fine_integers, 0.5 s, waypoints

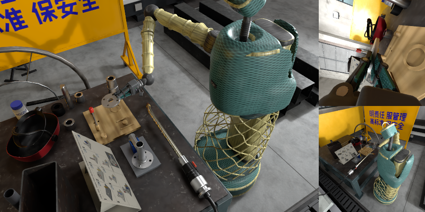R 719 -268 147, 97 23 -8, -8 -3 -100, 10. Base. Camera 852 953 1226, -22 -67 -71, -93 37 -6
71914,-26834,14690,-13848,10796,-10074,995,0,0,0

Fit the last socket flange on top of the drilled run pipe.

75154,-8243,18614,-12833,10437,-10742,32,-7,1,-3
